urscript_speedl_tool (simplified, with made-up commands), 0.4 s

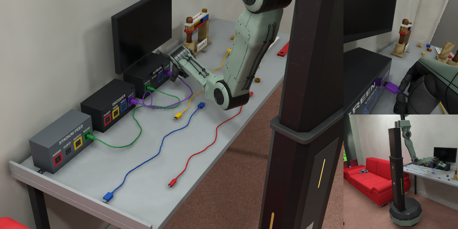R 18 1041 1841, -29 91 28, 51 -10 85, 0, tips 22 44 129, 25 64 131, 8 52 89, -13 48 79. Base. Camera 1073, 0 56 83, 100 0 0

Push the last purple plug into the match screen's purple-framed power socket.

speedl(in_tool([0.015, 0.003, 0.004, 0.00, 0.00, 0.00]), a=5)
rq_move(254)
set_thumb([0.006, 0.034, -0.022])
set_index([0.006, -0.029, -0.024])
set_middle([0.000, -0.002, -0.013])
set_ring([0.000, 0.001, -0.012])
set_base([0.000, 0.000, 0.000])
